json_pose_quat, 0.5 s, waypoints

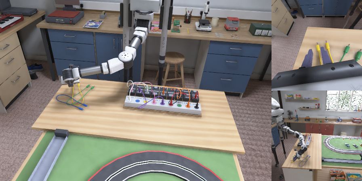R 594 -448 49, -65 -27 -71, -39 92 0, 28. Base. Camera 1761 160 890, -80 -11 -58, -15 99 2
{"arm": {"position": [0.594, -0.448, 0.049], "rotation": [0.374, 0.184, -0.906, 0.075], "gripper": 0.028}, "base": [0.000, 0.000, 0.000]}

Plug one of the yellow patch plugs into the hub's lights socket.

{"arm": {"position": [0.575, -0.453, 0.025], "rotation": [0.372, 0.190, -0.905, 0.078]}}
